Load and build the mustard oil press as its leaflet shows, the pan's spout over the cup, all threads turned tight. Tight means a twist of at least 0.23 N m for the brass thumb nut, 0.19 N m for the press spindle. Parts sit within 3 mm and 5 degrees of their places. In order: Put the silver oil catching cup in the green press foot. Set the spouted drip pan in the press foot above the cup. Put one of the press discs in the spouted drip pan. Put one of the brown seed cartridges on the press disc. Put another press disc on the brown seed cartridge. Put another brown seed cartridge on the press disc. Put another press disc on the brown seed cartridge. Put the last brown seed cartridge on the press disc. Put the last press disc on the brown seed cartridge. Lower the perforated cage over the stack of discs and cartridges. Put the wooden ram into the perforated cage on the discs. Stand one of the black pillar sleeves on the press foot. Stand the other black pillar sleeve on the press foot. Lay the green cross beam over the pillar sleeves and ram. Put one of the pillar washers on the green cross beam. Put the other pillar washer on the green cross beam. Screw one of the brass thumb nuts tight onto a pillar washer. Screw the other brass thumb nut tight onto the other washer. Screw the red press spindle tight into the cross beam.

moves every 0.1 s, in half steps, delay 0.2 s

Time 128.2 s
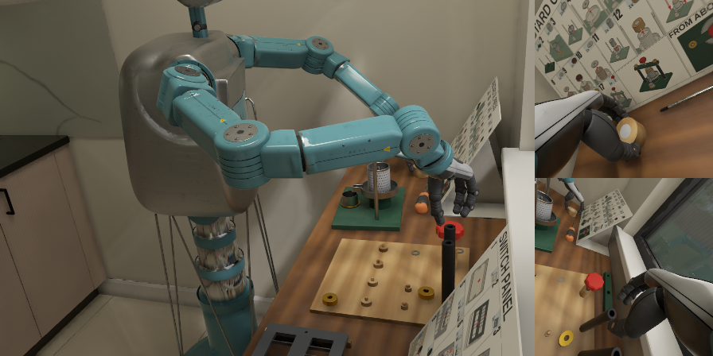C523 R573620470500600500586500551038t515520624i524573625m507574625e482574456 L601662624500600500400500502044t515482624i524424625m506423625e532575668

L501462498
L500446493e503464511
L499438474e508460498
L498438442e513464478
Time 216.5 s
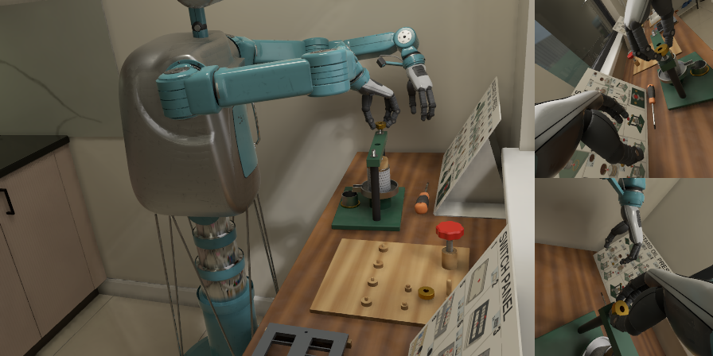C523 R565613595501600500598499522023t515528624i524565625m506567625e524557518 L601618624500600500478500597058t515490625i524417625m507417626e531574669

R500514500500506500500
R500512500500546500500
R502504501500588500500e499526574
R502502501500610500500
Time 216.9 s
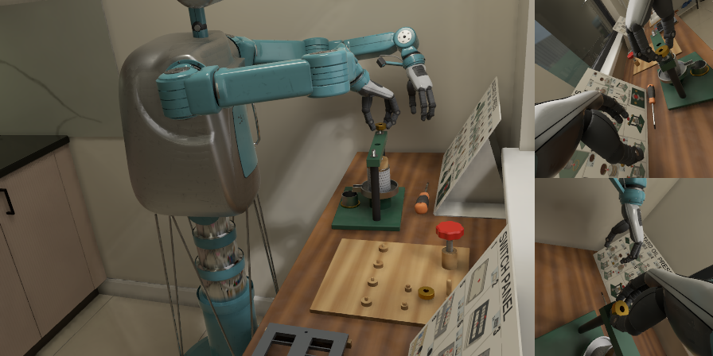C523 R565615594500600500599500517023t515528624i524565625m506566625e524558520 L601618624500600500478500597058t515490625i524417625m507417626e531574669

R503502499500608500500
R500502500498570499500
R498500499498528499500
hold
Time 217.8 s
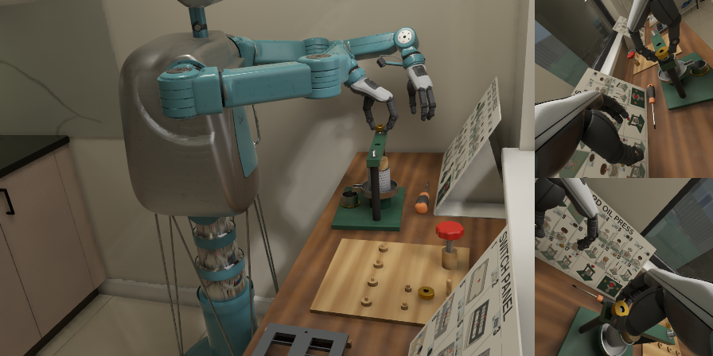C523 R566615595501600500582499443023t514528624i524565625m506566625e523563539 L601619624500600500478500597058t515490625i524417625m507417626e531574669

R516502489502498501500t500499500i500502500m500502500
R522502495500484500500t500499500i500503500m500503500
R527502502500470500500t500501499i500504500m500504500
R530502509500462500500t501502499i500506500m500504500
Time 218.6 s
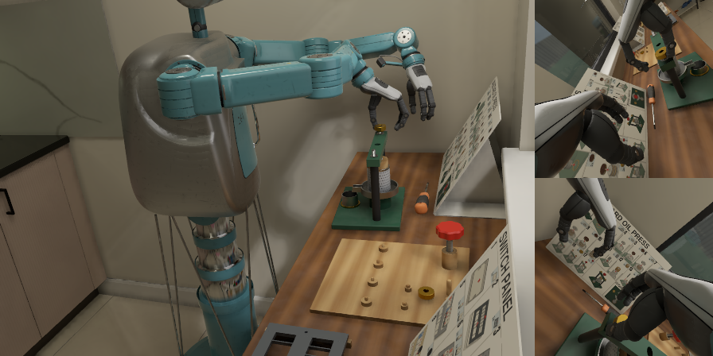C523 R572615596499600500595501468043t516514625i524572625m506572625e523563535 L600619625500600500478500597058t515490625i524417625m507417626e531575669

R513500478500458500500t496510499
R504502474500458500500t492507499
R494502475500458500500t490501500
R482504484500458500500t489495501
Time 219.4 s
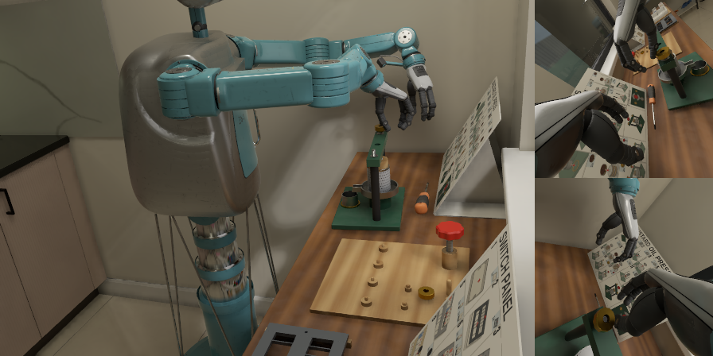C523 R572615592500600500596500528030t509528623i524572625m506573625e524563516 L601619624500600500478500597058t515490625i524417625m507417626e531574669

R477500538502458501500t506491501
R487500541502460501500t509496501
R497498540500460500500t511502501
R506498532501458498500t510507500
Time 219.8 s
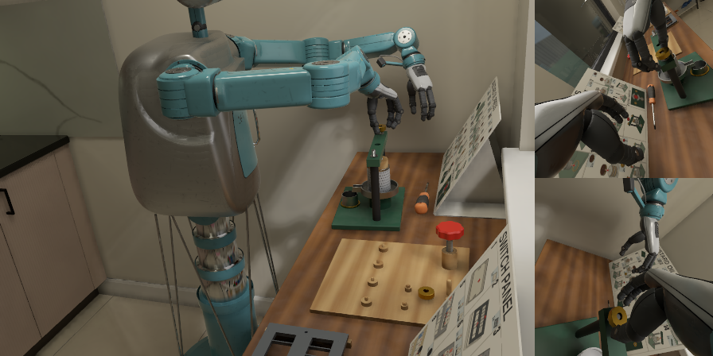C523 R568616597500600500585500552045t507512624i524572625m506573625e524562515 L601618624500600500478500597058t515490625i524417625m507417626e531574669

R514500523503458499500t507512500
R522500511503460499500t503513499
R523498500501460498500t499513499
R522500490501458498500t495511499
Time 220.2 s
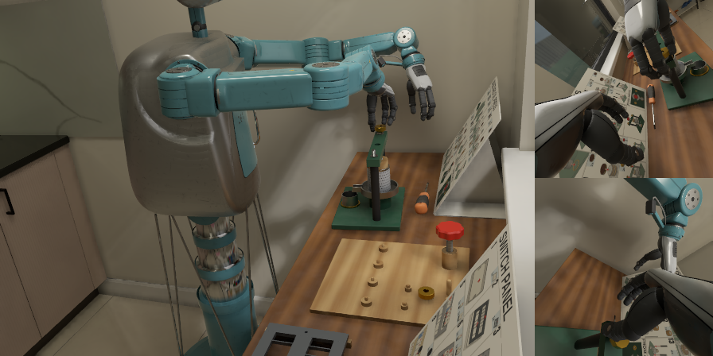C523 R569616603499600500567500575045t522513625i524572625m506573625e524564518 L600618625500600500478500597058t515490625i524417625m507417626e531574669

R518502478500458500500t490507499
R508504472498458499500t488501500
R497506470498458499500t488493501
R482506475500458500500t490487503
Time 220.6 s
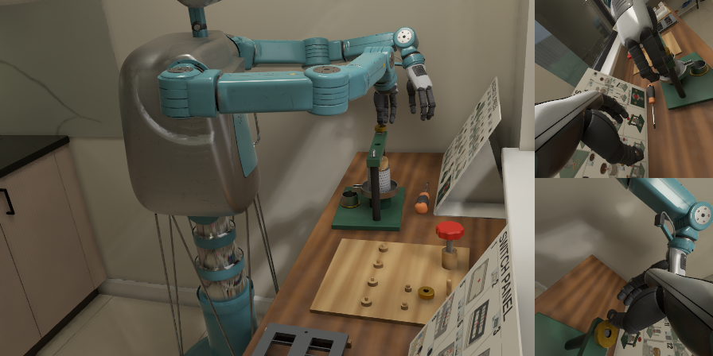C523 R572615602500600500540500592023t520535621i524572625m506573625e524568519 L601619625500600500478500597058t515490625i524417625m507417626e531574669

R470506480500458500500t495483503
R461504491500458500500t500482503
R458502500500458500500t505484503e498506499
R459502510502462501500t509490502e501504510
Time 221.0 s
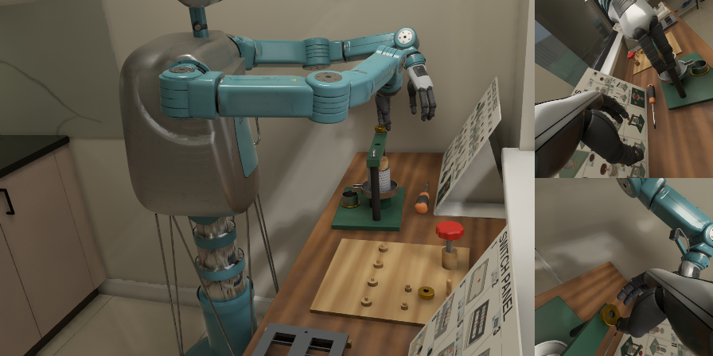C523 R568616598500600500512500599035t504522623i524572625m506573625e523570517 L601619624500600500478500597058t515490625i524417625m507417626e531574669

R466500517500466500500t512498501
R480500525500478500500t511504501
R494500529t509509500
R507500527t505513500
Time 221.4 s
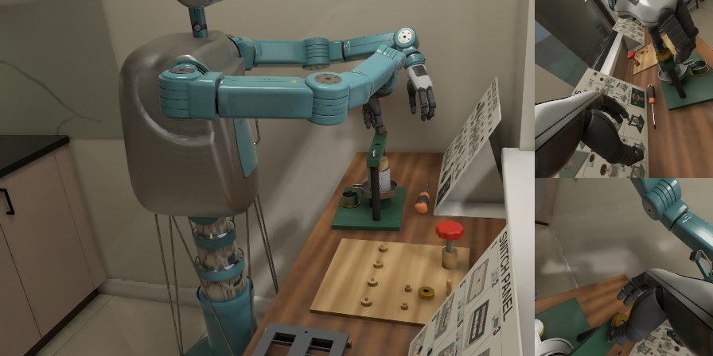C523 R561616600500600500489500599051t515507625i524572625m506573625e524571521 L601618624500600500478500597058t515490625i524417625m507417626e531574669

R517500522t500515499e501488533
R526500516t496515499e501484533
R534500506t494512499e500484531
R534500495
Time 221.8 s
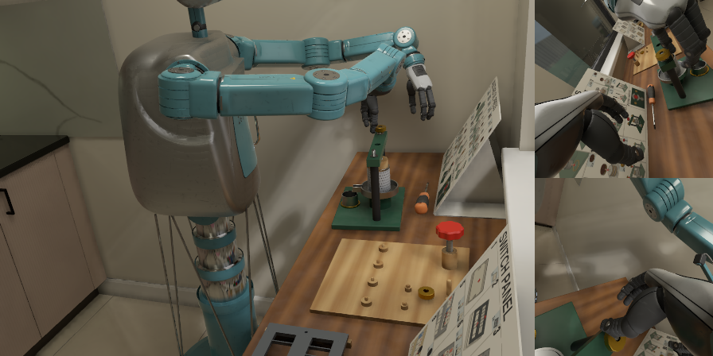C523 R563616604499600500488500599038t527520624i524572625m506573625e524569527 L600618624500600500478500597058t515490625i524417625m507417626e531574669

R529502483500500500500t490500500
R520504475t488495500
R511504470t488490501
R500504469t491486502
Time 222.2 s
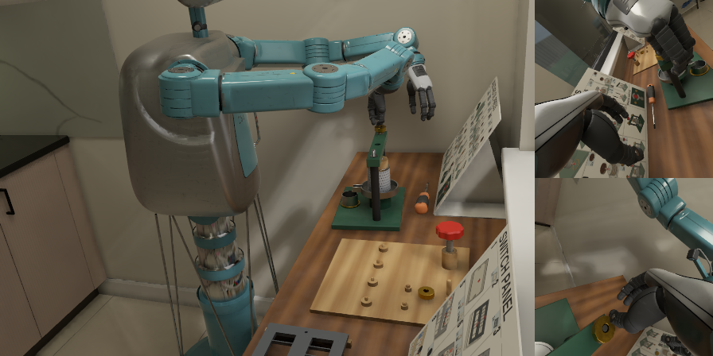C523 R568616603500600500489499599023t518535622i524572625m506573625e524568530 L601619625500600500478500597058t515490625i524417625m507417626e531574669

R489504472t496483503
R488504481t501485502
Rt506488502
Rt508493501
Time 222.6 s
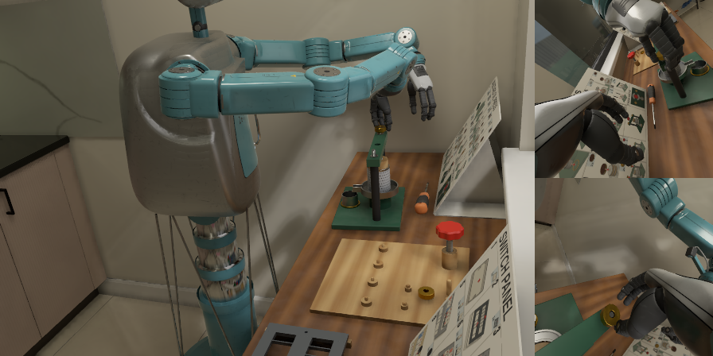C523 R567616599500600500489500599035t505523623i524572625m506573625e524569525 L601619624500600500478500597058t515490625i524417625m507417626e531574669

Rt508497501
Rt507501500
R497498501t505503500
R492498498t504505500
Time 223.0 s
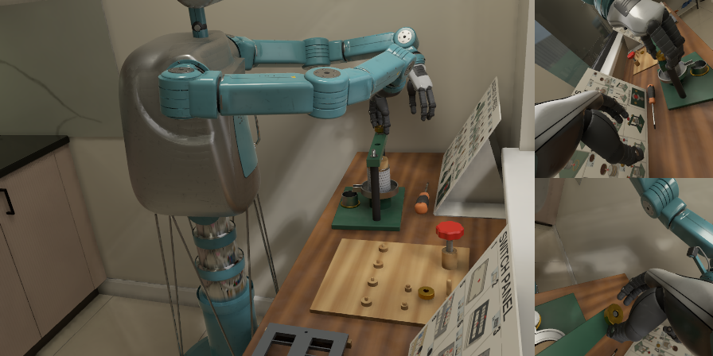C523 R567616598500600500488500599045t513513625i524572625m506573625e524569523 L601618624500600500478500597058t515490625i524417625m507417626e531574669

R484496500t504507500
R477498503t504508500
R474498508t504509499
R476498516t504511499
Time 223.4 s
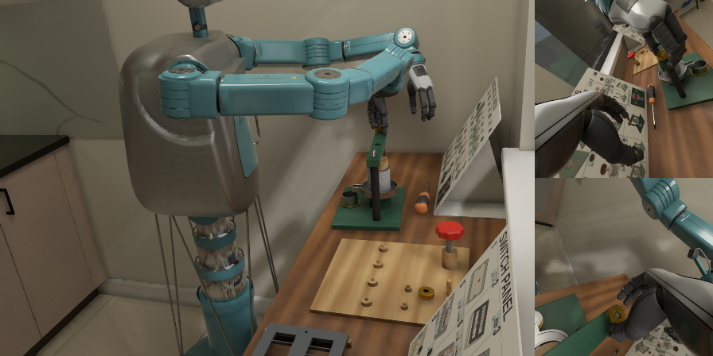C523 R565616597500600500488500599045t515513625i524572625m506573625e524569521 L601619624500600500478500597058t515490625i524417625m507417626e531574669

R482500522t502513499
R492500525t500513499
R503500525t498512498
R514500523t496508498
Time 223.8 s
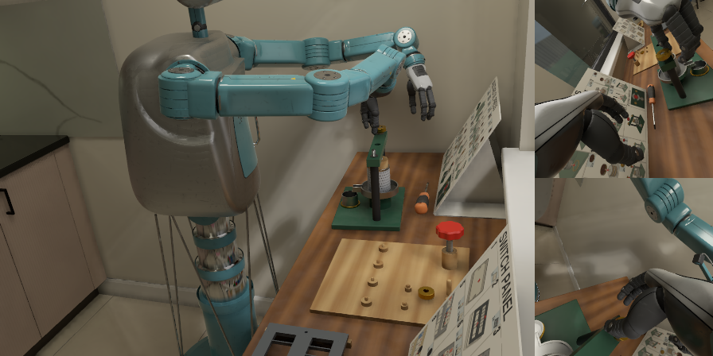C523 R561616601499600500488500599038t520520625i524572625m506573625e524570521 L601618624500600500478500597058t515490625i524417625m507417626e531574669

R522500518t495505499
R529500510t493501500
R531502500t493497501
R529502492t493494501
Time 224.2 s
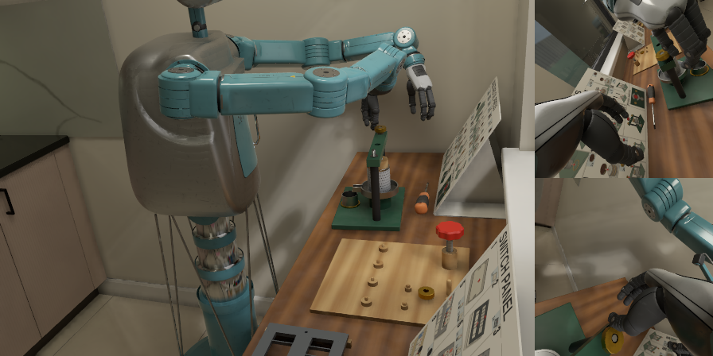C523 R564616605499600500489500599028t519530623i524572625m506573625e524569528 L601618625500600500478500597058t515490625i524417625m507417626e531574669

R522502483t494491501
R517502475t495490501
R509504473t498488502
R499504471t501487502
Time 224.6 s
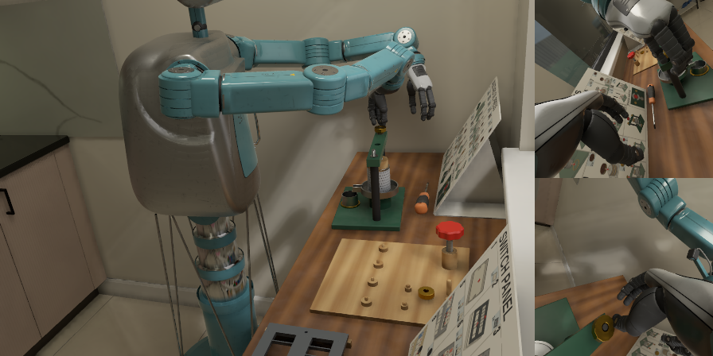C523 R568616603500600500488499599028t511530623i524572625m506573625e524569530 L601619625500600500478500597058t515490625i524417625m507417626e531574669

R490504475t503488502e502498462
R481502481t506490501
R473500491t508494501
R471500498t508499500
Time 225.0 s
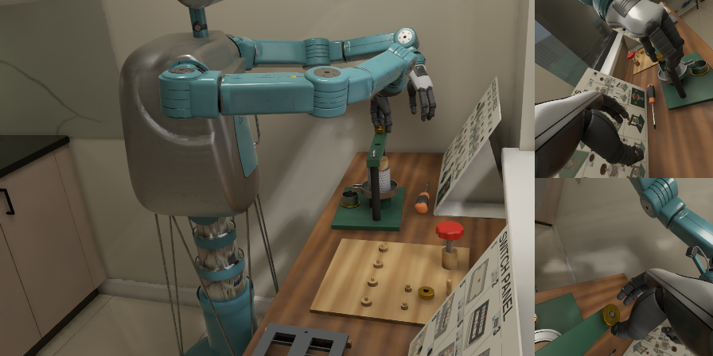C523 R567616598500600500488500599042t509516624i524572625m506573625e524569523 L601619624500600500478500597058t515490625i524417625m507417626e531575669

R473502507t508503500
R479502515t507507500
R487500522t505509500
R494500525t503511500
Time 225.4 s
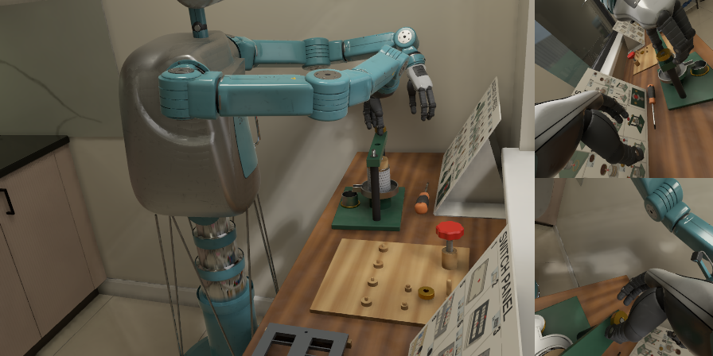C523 R562616599500600500488500599047t516511625i524572625m506573625e524569520 L601618624500600500478500597058t515490625i524417625m507417626e531574669

R504500524t500512499
R514500523t497511499
R512500523t495510499
R500500523t493506499
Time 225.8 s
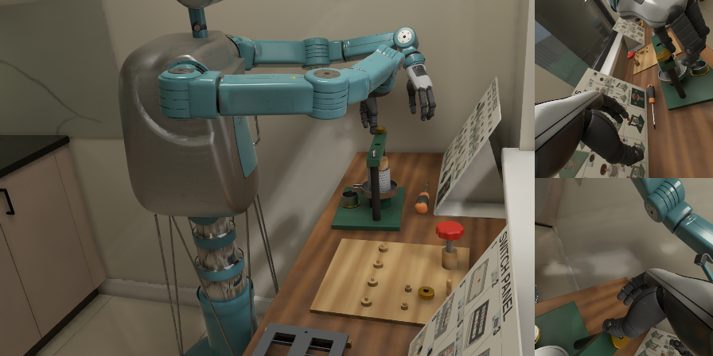C523 R561616603499600500488500599040t523518625i524572625m506573625e524569523 L600618624500600500478500597058t515490625i524417625m507417626e531574669

R487502511t491503499
R474500489t495498500
R478500468t498495501
R490500459
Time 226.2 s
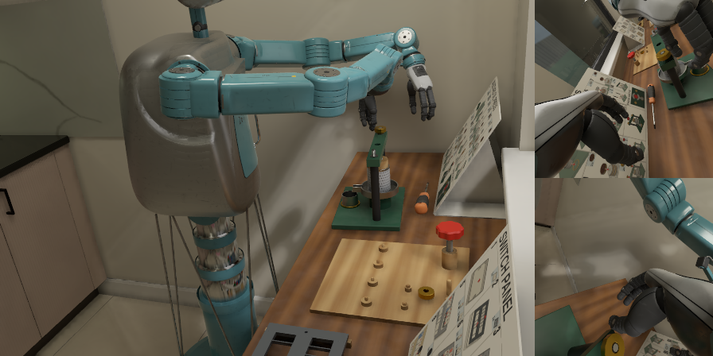C523 R559616605500600500488500599032t515526623i524572625m506573625e524569524 L601619625500600500478500597058t515490625i524417625m507417626e531574669

R504500458e500496462
R518500459
R530498469
R538498483
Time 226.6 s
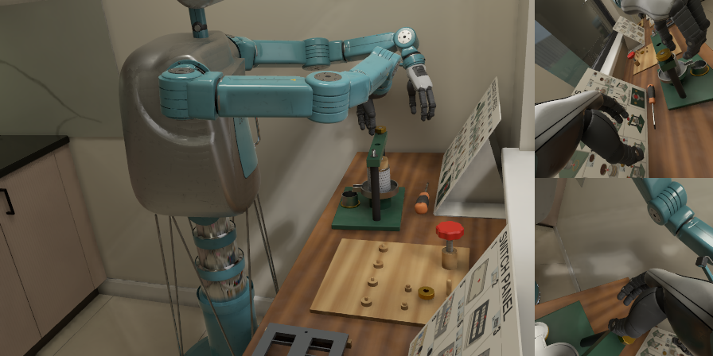C523 R559616597500600500489500599036t515522625i524572625m506573625e524569516 L601619624500600500478500597058t515490625i524417625m507417626e531575669

R532498494500480500500
R517502499498448499500e502486578
R504500500500442500500e499480586
R501498503500466500500
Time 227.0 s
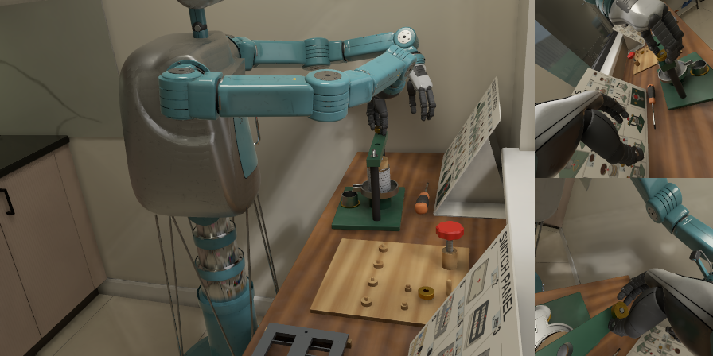C523 R565616594500600501479499598036t515521625i524572625m506573625e524569519 L601618624500600500478500597058t515490625i524417625m507417626e531575669

hold
hold
hold
Rt500504500i500497500m500498500
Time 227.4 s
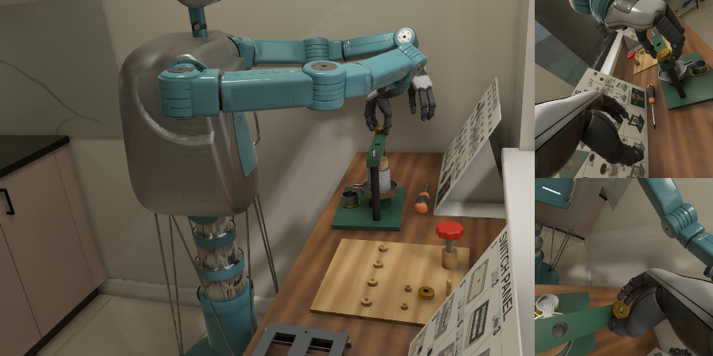C523 R565616594499600500458499591036t515521625i524572625m506573625e524567531 L601618624500600500478500597058t515490625i524417625m507417626e531574669

Rt500506500i500495500m500492500
Ri500495500m500490500
Rt500501500i500495500m500495500
Ri500495500
Rt501509498i499497499m500497499
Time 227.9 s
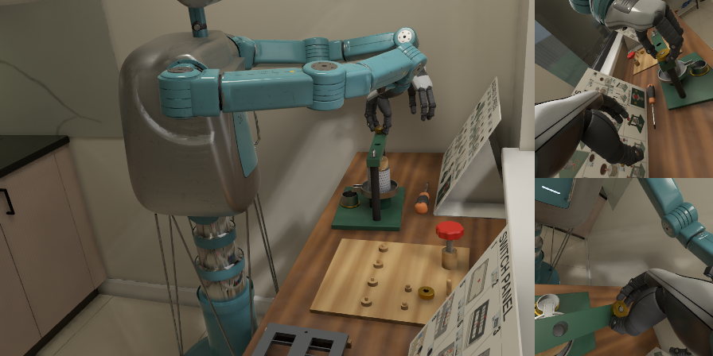C523 R565616594500600500459500591027t515525625i524568625m506566625e524567531 L601618624500600500478500597058t515490625i524417625m507417626e531574669

Rt502524493i498491497m500490496
Rt503527491i498490496m500489495
Rt503527491i499489497m500488495
Rt503528490i499488496m500487495
R499498502500512500500
R499498502500526500500
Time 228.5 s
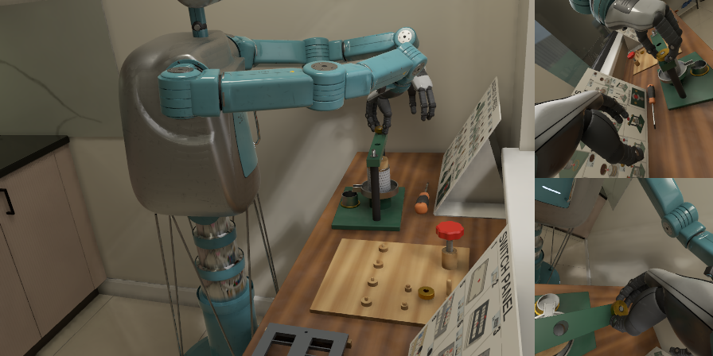C523 R566616594500600500459500591023t515527624i524565625m506565625e524567531 L601618624500600500478500597058t515490625i524417625m507417626e531574669

R500498500500540500500t503531488i497487496m499486494
R500498500500552500500t503526491i497490497m499488495
R500498500500558500500t503525491e500486434
R499498502501558498500t503524492i498490497m499489495
